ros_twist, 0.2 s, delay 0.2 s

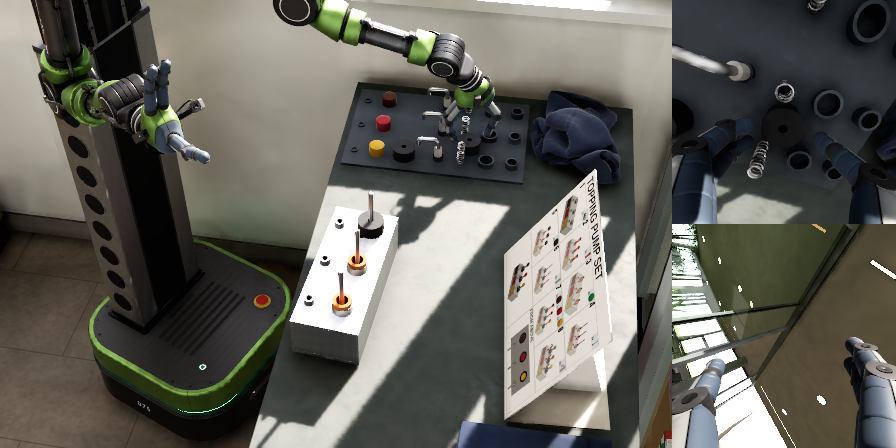R 491 -374 629, 68 -24 69, -65 24 72, 126, tips 0 -75 146, 12 74 147, -12 74 147. L 606 433 61, 0 0 -100, 80 60 0, 64, tips 0 41 146, 12 -40 146, -12 -40 147. Base. Camera 1338 -1191 1551, -40 58 -71, 84 55 -3

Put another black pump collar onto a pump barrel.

right_twist: {linear: {x: 0.000, y: 0.000, z: 0.000}, angular: {x: 0.00, y: 0.00, z: 0.00}}
right_gripper: {position: 0.126}
right_thumb: {thumb_x: 0.000, thumb_y: 0.000, thumb_z: 0.000}
right_index: {index_x: 0.000, index_y: 0.000, index_z: 0.000}
right_middle: {middle_x: 0.000, middle_y: 0.000, middle_z: 0.000}
left_twist: {linear: {x: 0.001, y: 0.001, z: -0.005}, angular: {x: 0.00, y: 0.00, z: 0.00}}
left_gripper: {position: 0.050}
left_thumb: {thumb_x: 0.000, thumb_y: -0.013, thumb_z: 0.000}
left_index: {index_x: 0.000, index_y: 0.013, index_z: 0.000}
left_middle: {middle_x: 0.000, middle_y: 0.012, middle_z: 0.000}
cmd_vel: {linear: {x: 0.000, y: 0.000}, angular: {z: 0.00}}
